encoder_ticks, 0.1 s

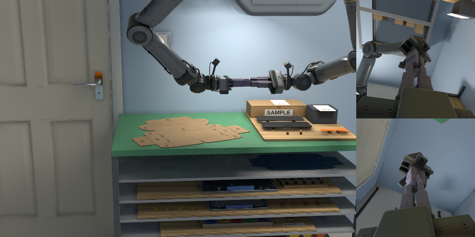R joints 7 22 -25 78 -71 27 137, 359 -11 1110, 0 100 1, -80 0 -60, 9. L joints 38 43 -95 88 5 45 -140, 359 17 1108, 0 -100 -1, 100 0 -2, 12. Torso joints 711. Base. Camera -1481 428 1442, 96 -6 -25, -7 -100 0
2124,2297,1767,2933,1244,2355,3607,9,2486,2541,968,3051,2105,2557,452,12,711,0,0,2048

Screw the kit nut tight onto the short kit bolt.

2124,2297,1768,2935,1247,2353,3606,4,2485,2541,968,3051,2104,2559,454,40,711,0,0,2048
